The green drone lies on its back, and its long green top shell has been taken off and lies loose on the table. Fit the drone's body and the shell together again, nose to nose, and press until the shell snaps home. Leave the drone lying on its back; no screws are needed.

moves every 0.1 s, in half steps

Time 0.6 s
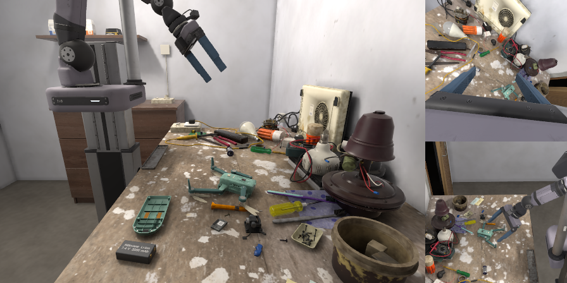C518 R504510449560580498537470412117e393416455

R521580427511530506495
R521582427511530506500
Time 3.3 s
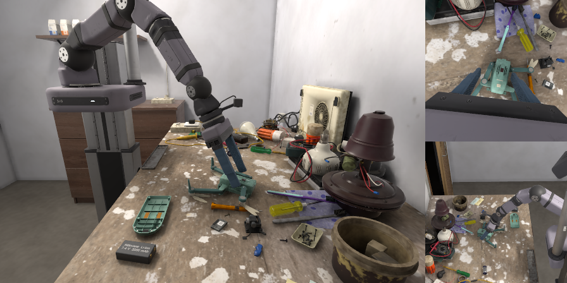C518 R521580396541590486469500405088e445458428

R506516497499500499500
hold
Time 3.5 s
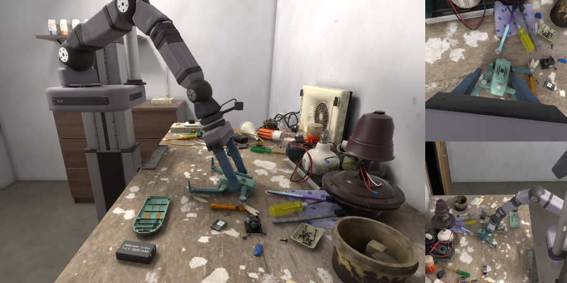C518 R521581396542590486469499405088e446460428

hold
R499500501500500500460
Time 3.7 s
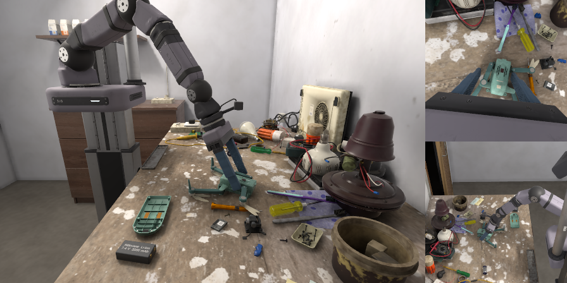C518 R521581396542590486469499405088e446460428

R500500500500500500460
R500500500500500500460
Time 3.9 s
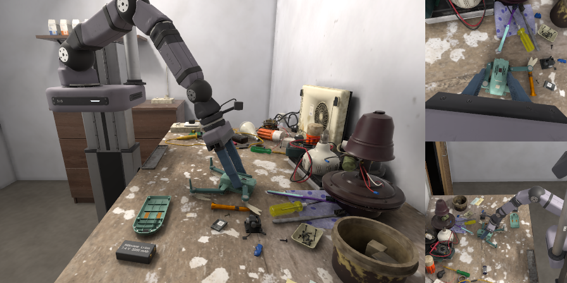C518 R521581396542590486469499405062e446460428

R500500500500500500490
R500500500500500500490
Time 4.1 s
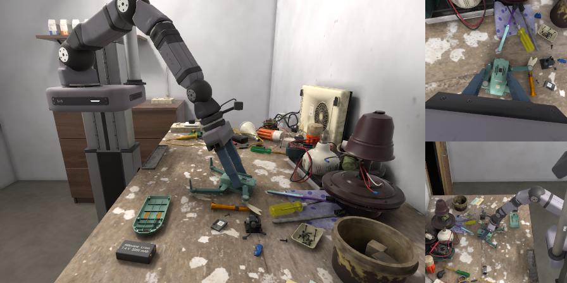C518 R521581396542590486469499405061e446460428

R500500500500500500490
hold
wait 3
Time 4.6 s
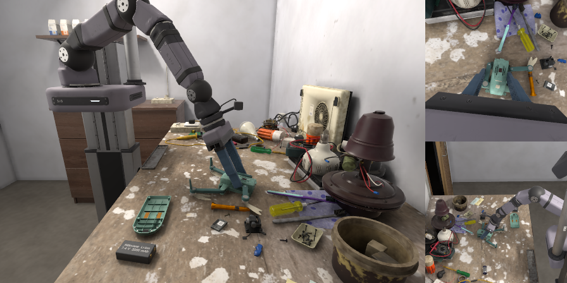C518 R521581396542590486469499405061e446460428

R500476500
R499452499
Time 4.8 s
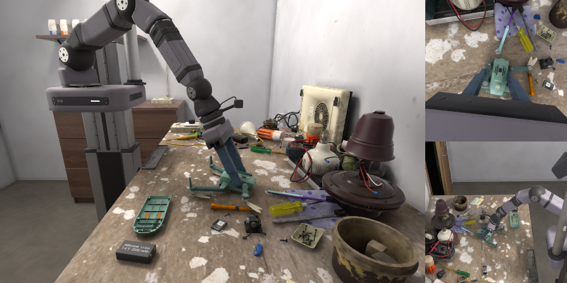C518 R521578396542590486469499405061e445459428

R493436496500494500500
R482442493500486500500
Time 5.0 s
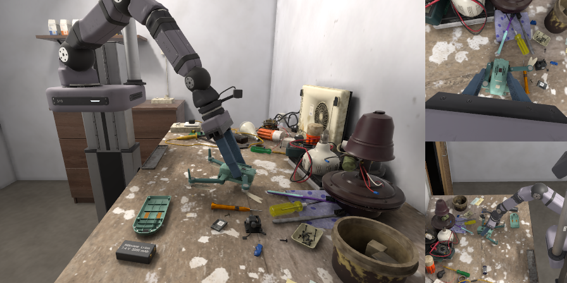C518 R520571396542590487472499404061e443454428

R478460488501476499500
R476482490501468499500
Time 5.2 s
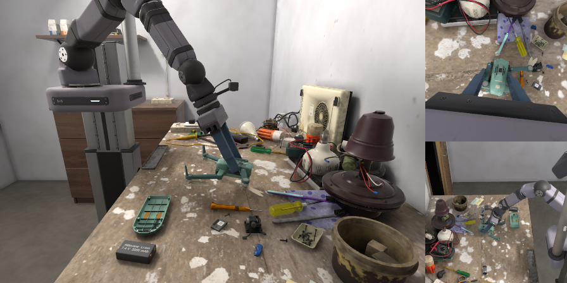C518 R517568394544589492481500402061e440450427

R473494490501464499500
R469498488501462499500
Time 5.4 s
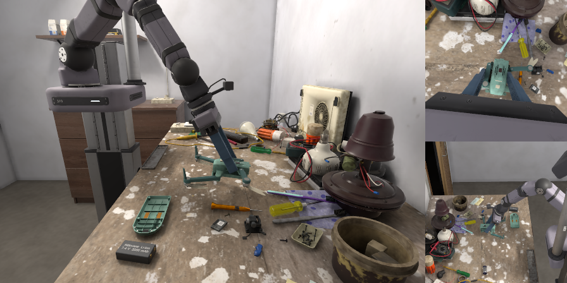C518 R514567393545589498495501400061e438450424

R468498487501462499500
R468500487501462499500
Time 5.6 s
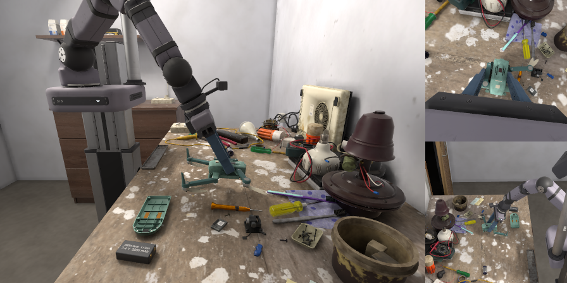C518 R511567392546589505509501400061e436450420

R466500488501464499500
R465500487500464497500
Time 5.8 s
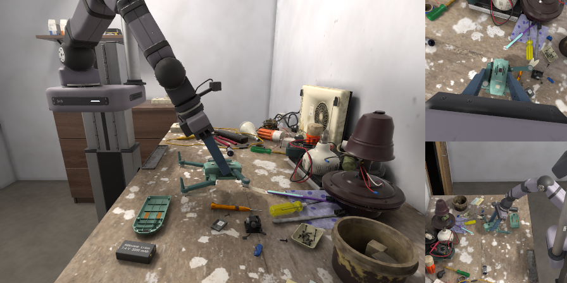C518 R507567391545588512523502403061e434451417

R464500485500462497500
R464500485500462500500
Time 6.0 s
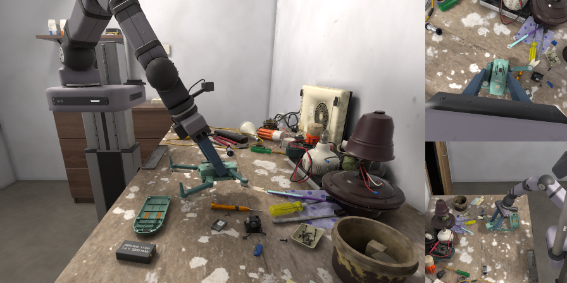C518 R504567389544588519537502407061e432452414

R465500487500464500500
R463502488501464499500
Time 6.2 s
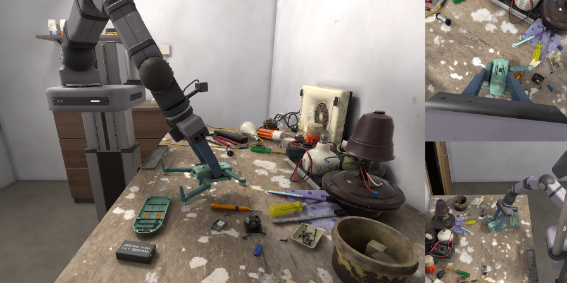C518 R500567388541588525549502413061e431454411

R464500485501464499500
R464500485501464499500
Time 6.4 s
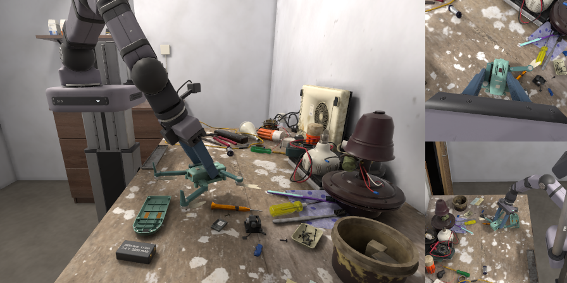C518 R496567386538587531561502420061e430456408

R464500485501464499500
R462500487501464499500
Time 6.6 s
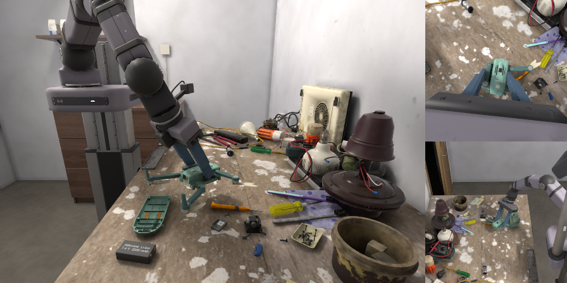C518 R492568385534587536571502430061e429459405

R461500485500464500500
R464500485500462500500
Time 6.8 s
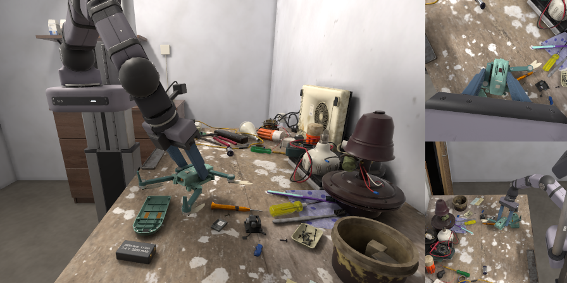C518 R488568383529587541580502440061e428461403

R464500485501464499500
R462500484501464499500
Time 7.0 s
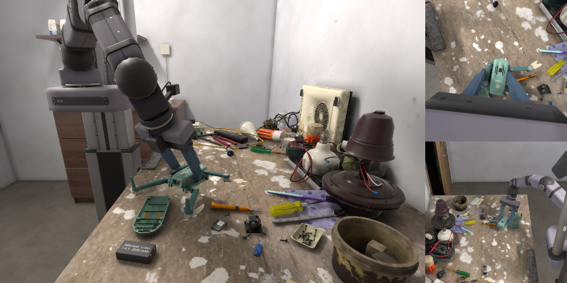C518 R484568382523586545588501452061e428465401

R462500484501464499500
R462500484501464499500
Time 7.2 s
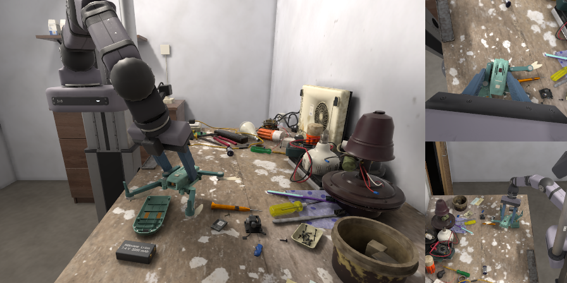C518 R479568380517586549594501465061e427469399

R462500484501464499500
R462500484501464499500
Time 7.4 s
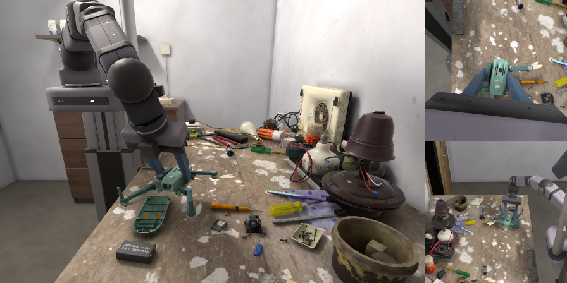C518 R475568378511585551598501478061e427473398

R464500485501464499500
R466500485501466499500
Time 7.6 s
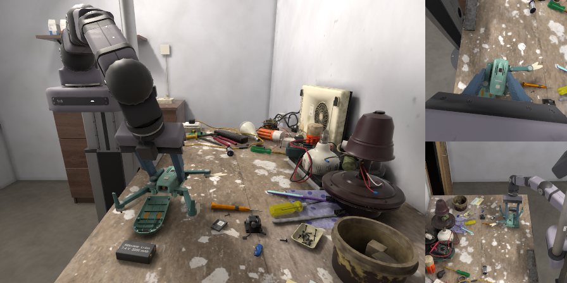C518 R471568377505585553600500491061e427477397

R472500488500474500500
R479500490500480500500
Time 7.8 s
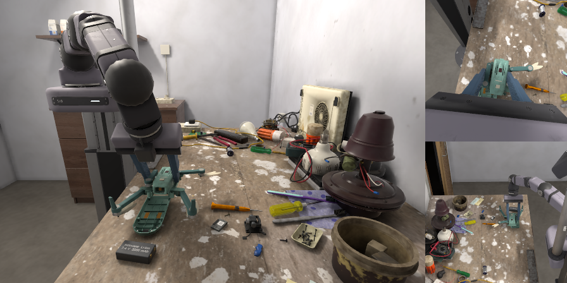C518 R469568375500585553600500500061e427481396

R489500494
R496500499500496500500
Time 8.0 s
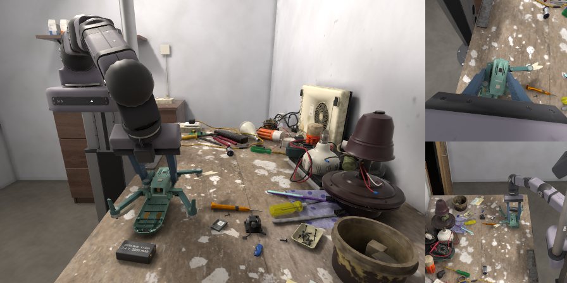C518 R468568375498585553600500503061e427483396

hold
hold
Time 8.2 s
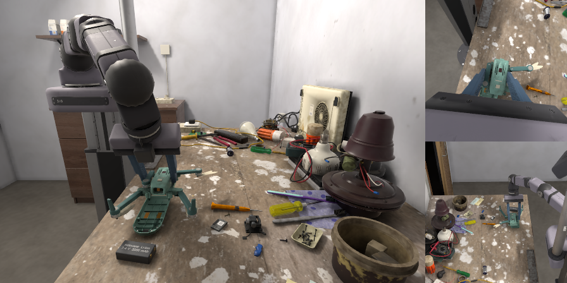C518 R468568375498585553600500504061e427482396

R486506486
R475514471
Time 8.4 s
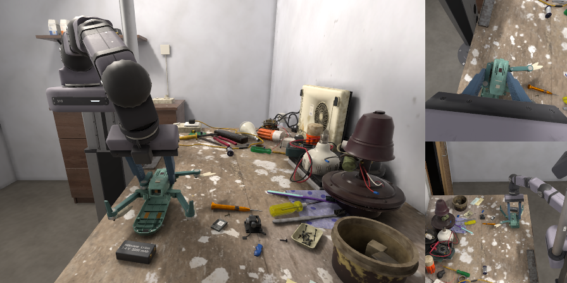C518 R466569373498585553600500504061e427483395

R476528473501500499500
R483538483
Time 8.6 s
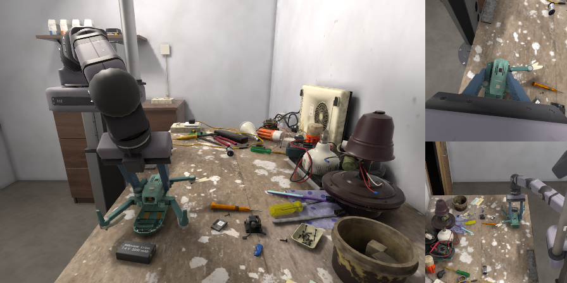C518 R463572370498584554600499504061e425489394

R493534493
R500522497
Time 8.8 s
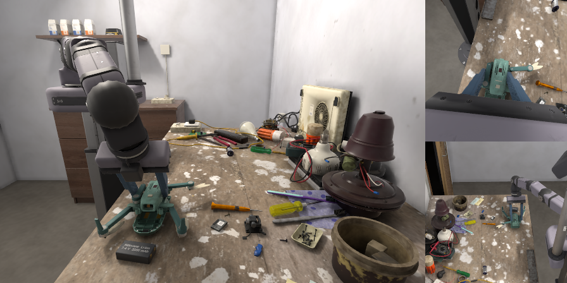C518 R463576370498584554600499504061e424494394

R501514499
R500512500
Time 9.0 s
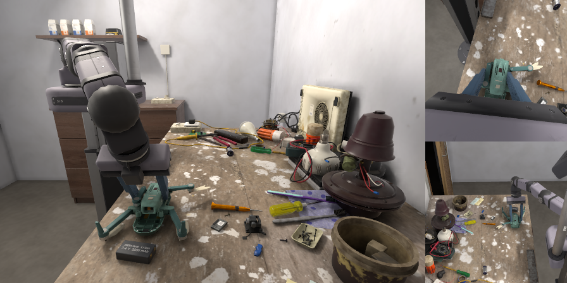C518 R463577370498585553600499504061e424497394

R500510500
R500510500
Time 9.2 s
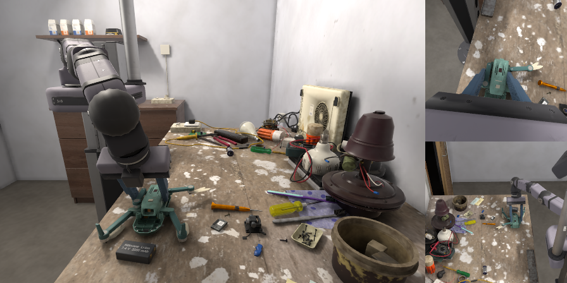C518 R463578370498585553600499504061e424499394

R501508499
R500512500
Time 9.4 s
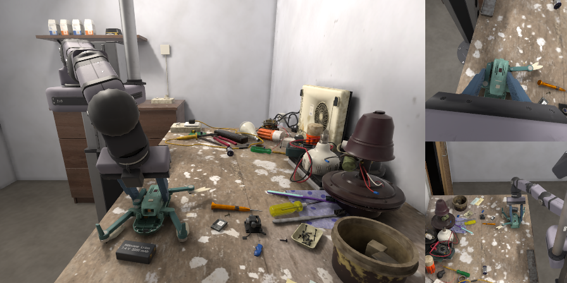C518 R463578370499585553600499504061e424501394

hold
R500512500
